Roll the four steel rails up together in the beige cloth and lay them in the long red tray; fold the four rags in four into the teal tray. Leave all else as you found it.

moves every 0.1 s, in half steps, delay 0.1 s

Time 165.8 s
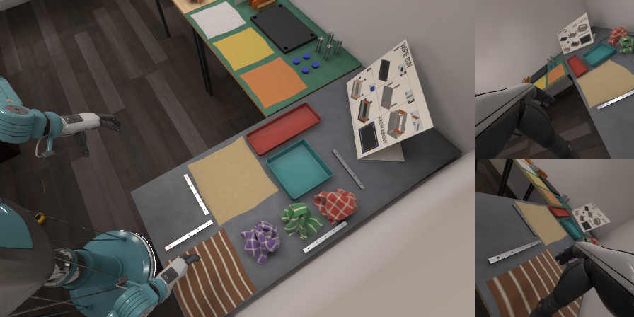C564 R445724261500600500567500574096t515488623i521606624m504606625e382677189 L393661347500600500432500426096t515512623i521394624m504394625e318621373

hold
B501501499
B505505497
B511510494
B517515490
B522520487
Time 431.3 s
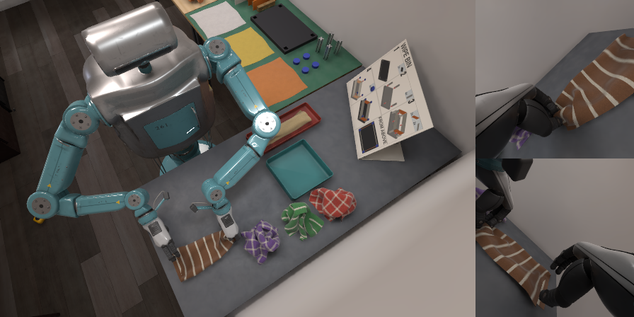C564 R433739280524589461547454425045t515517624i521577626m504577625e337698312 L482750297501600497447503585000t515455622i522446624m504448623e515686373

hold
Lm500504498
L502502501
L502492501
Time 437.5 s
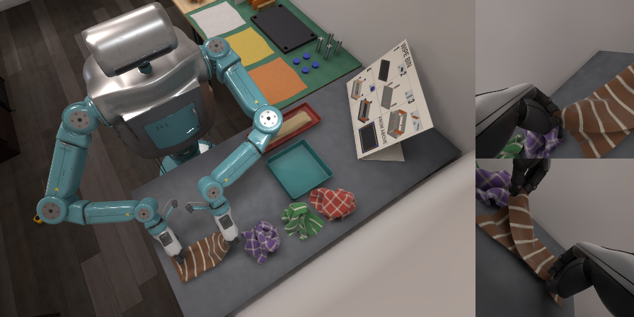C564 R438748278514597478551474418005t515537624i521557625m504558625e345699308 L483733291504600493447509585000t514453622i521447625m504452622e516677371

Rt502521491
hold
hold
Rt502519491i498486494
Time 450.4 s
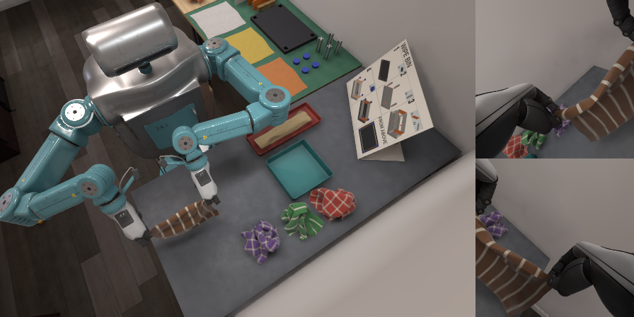C564 R425693287504600494553493415000t514543622i518555625m505553623e341670300 L469697314504600494447507585000t516451622i523446626m504453622e520655372

hold
hold
hold
hold
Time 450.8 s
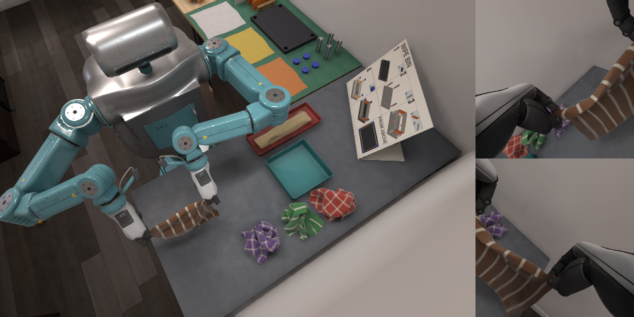C564 R425693287504600494553493415000t514543622i518555625m505553623e341670300 L469697314504600494447507585000t516451622i523446626m504453622e520655372

hold
hold
hold
hold
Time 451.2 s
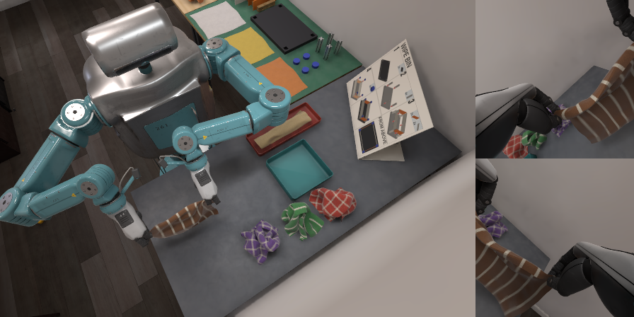C564 R425693287504600494553493415000t514543622i518555625m505553623e341670300 L469697314504600494447507585000t516451622i523446626m504453622e520655372

hold
hold
hold
hold
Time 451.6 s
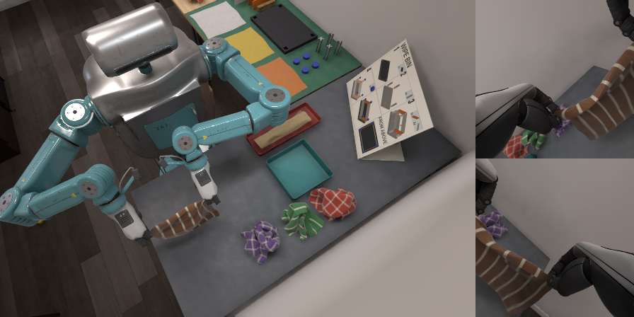C564 R425693287504600494553493415000t514543622i518555625m505553623e341670300 L469697314504600494447507585000t516451622i523446626m504453622e520655372

hold
hold
hold
hold
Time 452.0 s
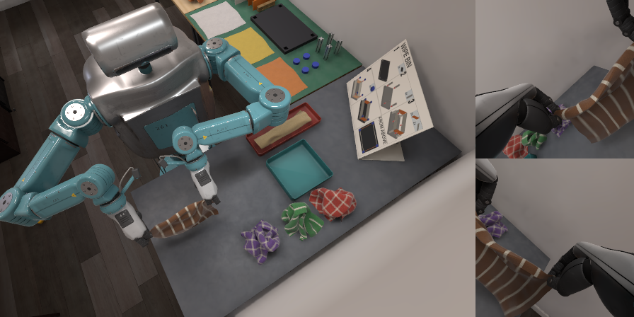C564 R425693287504600494553493415000t514543622i518555625m505553623e341670300 L469697314504600494447507585000t516451622i523446626m504453622e520655372

hold
hold
hold
hold
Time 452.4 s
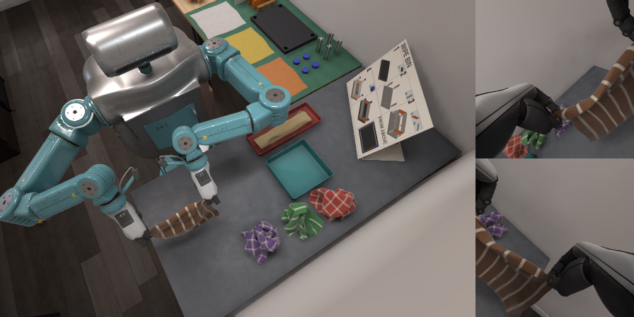C564 R425693287504600494553493415000t514543622i518555625m505553623e341670300 L469697314504600494447507585000t516451622i523446626m504453622e520655372

hold
hold
hold
hold
hold
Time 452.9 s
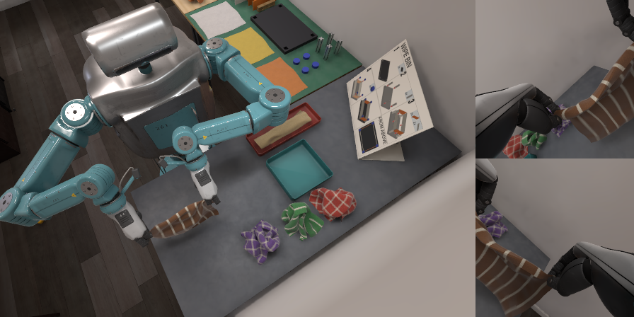C564 R425693287504600494553493415000t514543622i518555625m505553623e341670300 L469697314504600494447507585000t516451622i523446626m504453622e520655372

hold
hold
hold
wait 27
R501512498 L500518496
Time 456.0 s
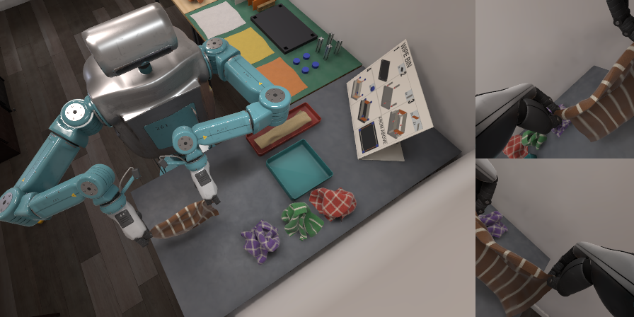C564 R425693287504600494553493415000t514543622i518555625m505553623e341670300 L469697314504600494447507585000t516451622i523446626m504453622e520655372

R502522497 L501534494
R503528495 L501542494
R504528493 L501540494
R504526493 L501540494
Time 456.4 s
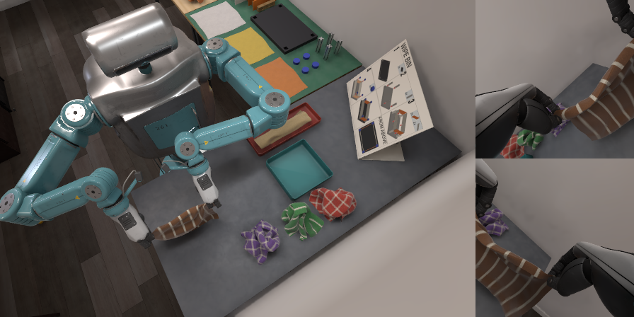C564 R425698286504600494553493415000t514543622i518555625m505553623e340672300 L470705313504600494447507585000t516451622i523446626m504453622e520660371

R504526493 L504538493
R506524490 L505536489
R508524486 L508530484
R510520480 L510524480e498506499
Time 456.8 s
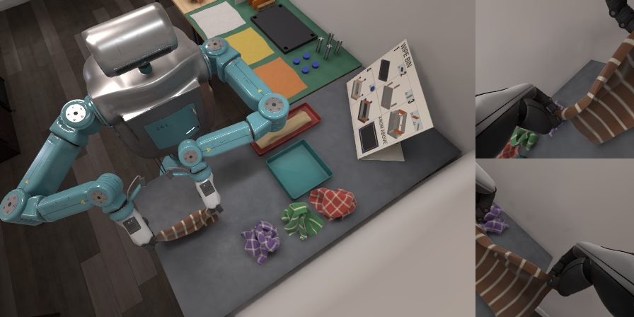C564 R427703283504600494553493415000t514543622i518555625m505553623e341675301 L471713310504600494447507585000t516451622i523446626m504453622e519665371

R511518479 L511520479
R512518477 L512518477
R514518478 L514518478
R515518476 L515516476
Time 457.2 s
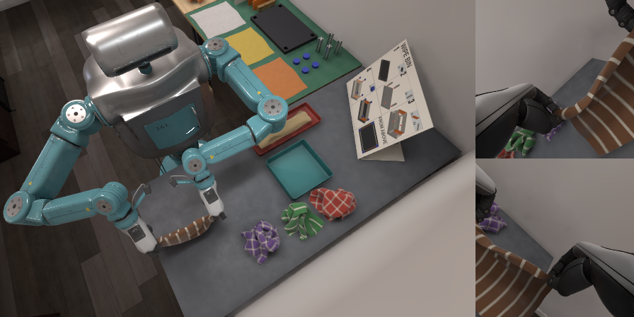C564 R429707279504600494553493415000t514543622i518555625m505553623e343677300 L473717306504600494447507585000t516451622i523446626m504453622e519666371

R513516475 L513516475
R513512475 L513514475
R513510475 L515510476
R516506475 L516506475
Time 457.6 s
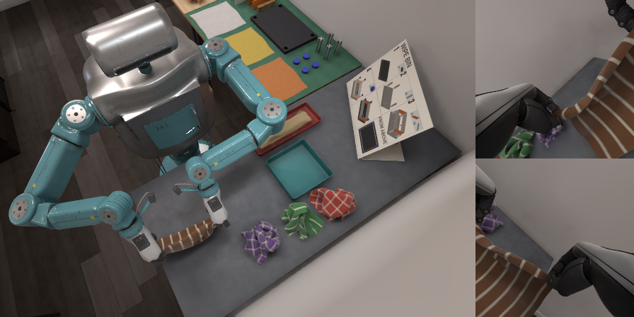C564 R432710273504600494553493415000t514543622i518555625m505553623e345679300 L476720300504600494447507585000t516451622i523446626m504453622e518668371

R515504472 L515504472
R515502472 L517502473
R517502473e518496494 L517502473e493494496
R517502473e518494494 L517502473
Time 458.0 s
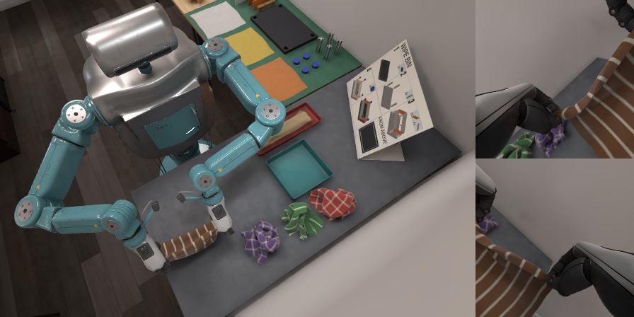C564 R436711267504600495553493415000t514543622i518555625m505553623e349679298 L480721294504600494447507585000t516451622i523446626m504453622e517668370

R515502472 L515502472
R515504472 L515504472
R515502472 L517502473
R517502473 L516502475
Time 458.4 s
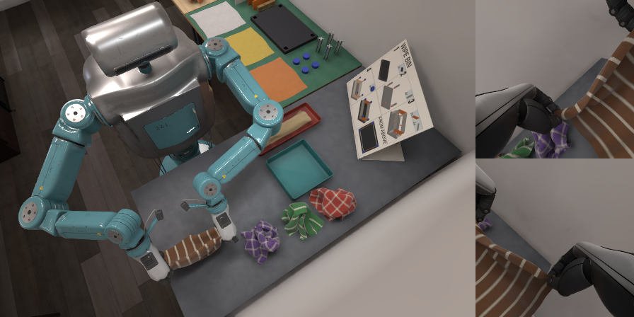C564 R439711261504600495553493415000t514543622i518555625m505553623e353679297 L483721288504600494447507585000t516451622i523446626m504453622e515668369

R517502473 L514502473
R517502473 L515502472
R515502472 L517504473
R515502472 L517504473
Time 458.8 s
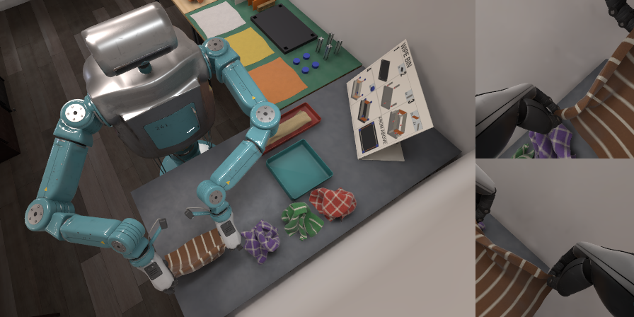C564 R443712255504600494553493415000t514543622i518555625m505553623e358679296 L487722282504600494447507585000t516451622i523446626m504453622e513669367

R514502473 L515502472
R516502475 L515502472
R516502475 L514502473
R511502483 L510500485
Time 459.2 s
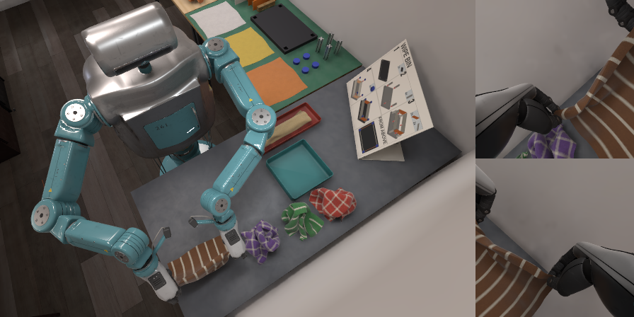C564 R446712249504600495553493415000t514543622i518555625m505553623e363679296 L490723276504600494447507585000t516451622i523446626m504453622e509669365

hold
L500500500
hold
hold
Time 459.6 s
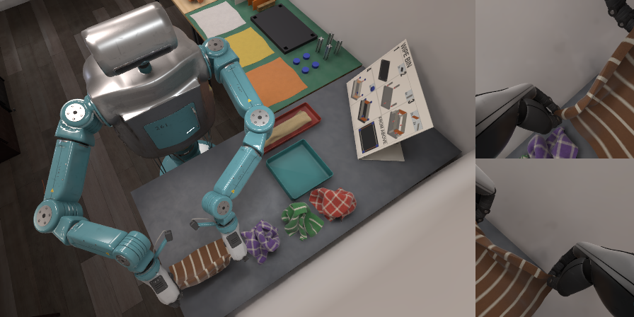C564 R446712249504600494553493415000t514543622i518555625m505553623e363679296 L490723276504600494447507585000t516451622i523446626m504453622e509669365

hold
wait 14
R501512494 L503510495502500501500
R506526487502500501500 L506520487
R505532484503500502500 L508526484502500501500
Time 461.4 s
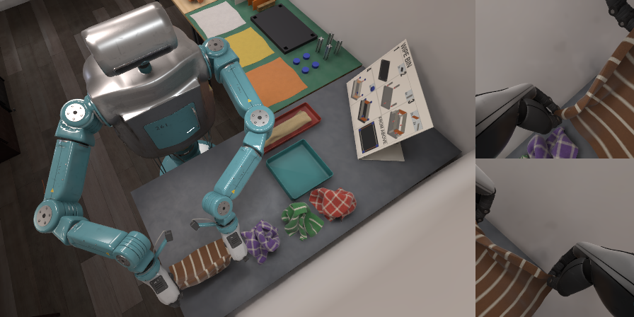C564 R447713248504600494553493415000t514543622i518555625m505553623e363679296 L491723275503600494447507585000t516451622i523446626m504453622e509670365

R505530484 L508526484503500502500
R504530486502500501500 L507524485
R502530489503500502500 L505522489503500502500
R499528494505500503500 L501522494505500503500
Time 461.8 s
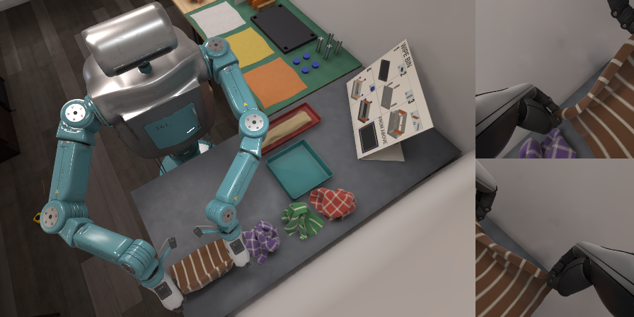C564 R448721245503600497553496415000t514543622i518555625m505553623e367682296 L492729272502600497447504585000t516451622i523446626m504453622e503673363

R495524504507500504500 L500520500505500503500
R491524511508500505500 L494516506507500504500
R488524516510500506500 L494514510510500506500
R484522518510500506500e494498499 L493516512510500506500
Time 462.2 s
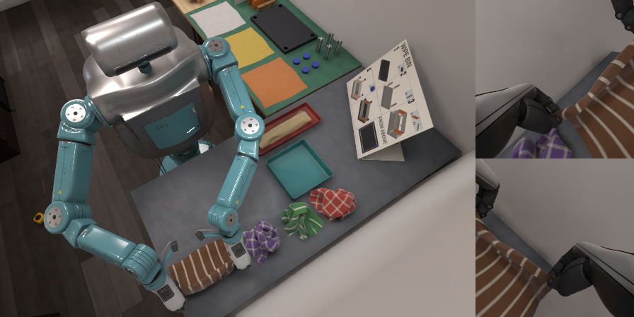C564 R446726246499600502553502415000t514543622i518555625m505553623e367684296 L491733272499600502447498585000t516451622i523446626m504453622e500675362

R484522518510500506500 L492516514510498506500
R486522519509500508500 L489516514510500506500
R486524519510500506500 L490514513510500506500
R487522518510500506500 L492514514510500506500e492498497
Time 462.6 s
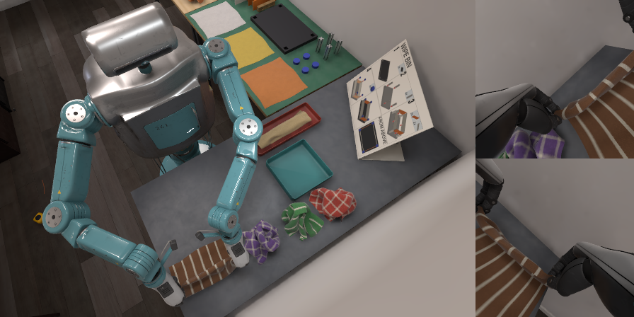C564 R443731251494599509553511416000t514543622i518555625m505553623e366684297 L489737275494599509448489584000t516451621i523446626m504453622e499676362

R487522518510500506500 L492514514508500505500e495498497
R487524520508500505500 L493514512508500505500e497502498
R486526519508500505500 L492516514508500505500e496506500
R487524518508500505500 L492514514508500505500e496506500
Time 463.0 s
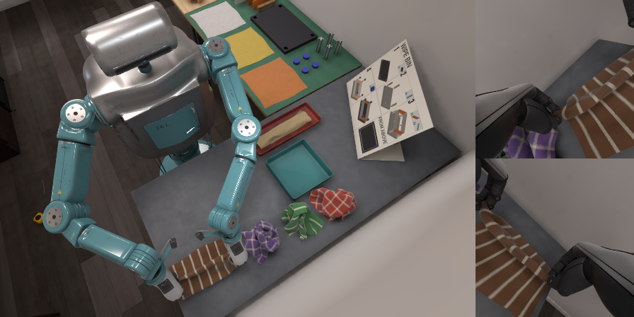C564 R440736255490598516552519417000t514543622i518555625m505553623e365685297 L487740279490598516448481583000t515451621i523446626m504453622e498677362

R487522518508500505500 L490512513508500505500
R486524519508500505500 L492516514508500505500
R486526519508500505500 L492516514508500505500
R486524519508500505500 L492514514508500505500
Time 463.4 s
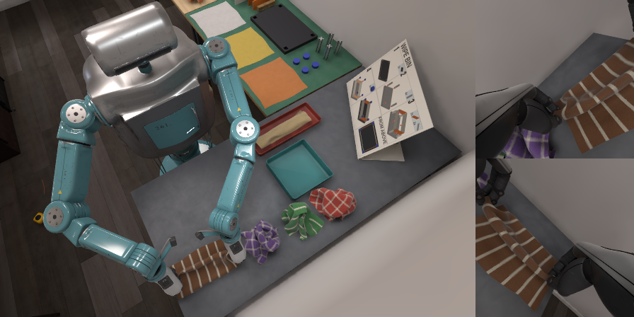C564 R437741259486597522551526418000t514543622i518555625m505554623e364687298 L485743282486597522449474582000t515451621i523446626m504453622e497678362

R487522518507500504500 L490512513507500504500
R492514509 L495508508
R498506503502500501500 L498504503502500501500
hold
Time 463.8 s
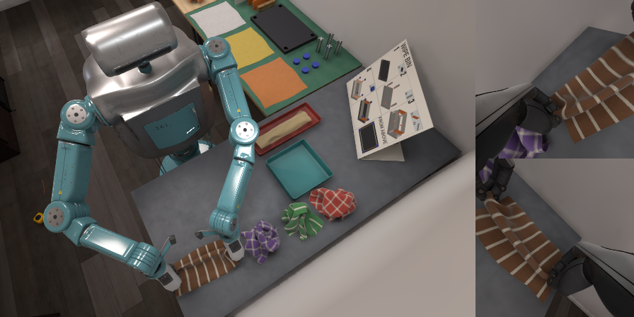C564 R434745262484595526550530419000t514543622i518555625m505554623e363688298 L484745284484595526450470581000t515451621i523446626m504453622e497679362

hold
hold
hold
R499504502497500498500 L500504500497500498500
R498510503493500496500 L499510502493500496500
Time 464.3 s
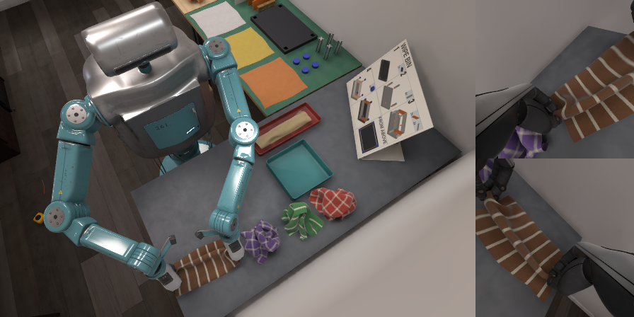C564 R435745262484595526550531419000t514543622i518555625m505554623e363688298 L484745284484595526450469581000t515451621i523446626m504453622e496679362

R497512505492500495500 L498512503492500495500
R497512505492500495500 L497512505492500495500
R497512505492500495500 L498512503492500495500
R498512503490500494500 L498512503490500494500
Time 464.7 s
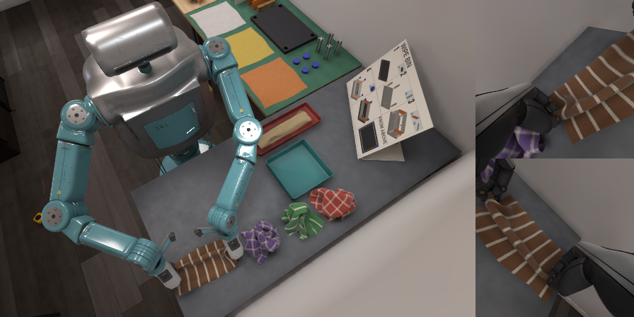C564 R434748263488597520551524417000t514543622i518555625m505554623e359690300 L483748284488597520449477583000t515451621i523446626m504453622e501681364

R497510505485500490500t503514495i502487495m500497500 L497510505485500490500t502489495i497514494m500499500
R494510506481500488500t502502499i502496498m500502501 L497510505481500488500t500502500i498505497m500495502
R494512506478500486500t501493502i503502500m499504502 L497510505481500486500t500510502i499499499m500492503
R495512504480500487500t501492502i502503500m499505502 L497510505481500486500t500512503i499498500m500492503
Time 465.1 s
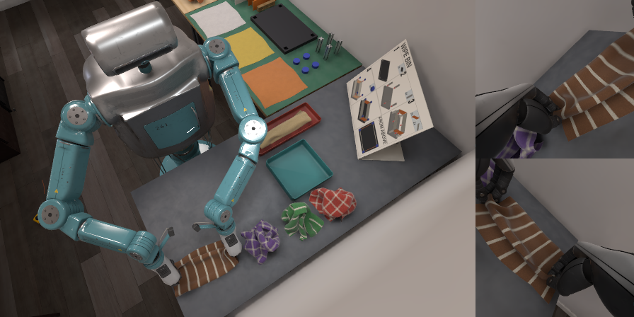C564 R434749264495600508553509415000t515542623i520556625m505555624e352692302 L483750285495600508448490585000t515452621i522445625m504451622e505683366

R498506503486500492500t500492502 L498508503486500492500t501513504i499498500
Rt500496501i501503501m500504501 Lt501510502
Rt500499500 Lt501506501m500497501
Lt501500500
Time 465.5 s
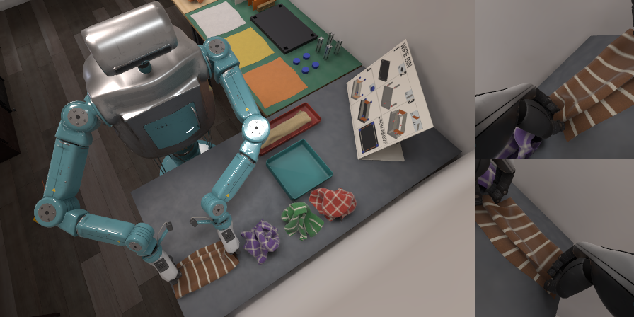C564 R433750264500600499553499415008t515535624i521558625m504557625e350694304 L482750285500600500447500585005t515465625i521445625m504446624e507684367

L502504501t500497500i500498501m500497502
Rt500499500i500503500m500503501 Li500497501m500497502
R500504500m500504501 L502504501i500498500
Rm500503501 L501506503i500499500m500499500
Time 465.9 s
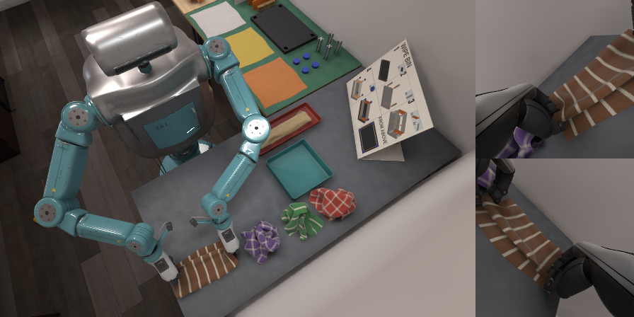C564 R433750264500600499553499415009t515535624i522559625m504559625e350694304 L482750285500600500447500585005t515464625i521444625m504444625e507683367

R499504502t500497500i499504500m500505501 L500506504t500503499i500496500m500496500e503496499
R498504503500500500500t500498500m500504501 L500504504500500500500t500501500i500498501m500498500
R498504503t500496500i499506500m500506501 L500504504t500505500i500494501m500493500
Ri500504501 L500506504t500502500i500496501m500496500
